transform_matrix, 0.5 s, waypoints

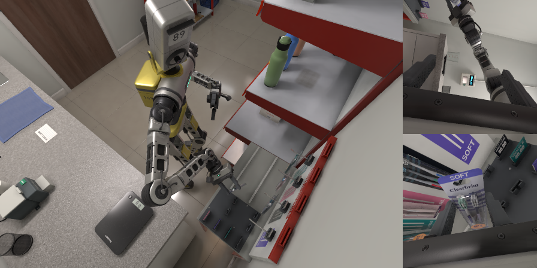R 393 -376 927, 70 -46 -55, -71 -43 -55, 50. L 224 12 989, 9 -99 12, -1 12 99, 110. Base. Camera 346 -629 1843, -15 49 -86, 97 22 -5
right matrix: -0.016 -0.714 0.700 0.393 -0.779 -0.430 -0.456 -0.376 0.627 -0.553 -0.549 0.927; gripper: 0.050
left matrix: 0.996 -0.011 0.087 0.224 0.087 0.124 -0.988 0.012 0.000 0.992 0.125 0.989; gripper: 0.110
base: 0.000 0.000 0.000

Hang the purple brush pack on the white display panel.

right matrix: 0.326 -0.524 0.787 0.412 -0.383 -0.835 -0.396 -0.461 0.864 -0.172 -0.473 0.985; gripper: 0.048
left matrix: 0.996 -0.011 0.087 0.223 0.088 0.124 -0.988 0.011 0.000 0.992 0.125 0.989
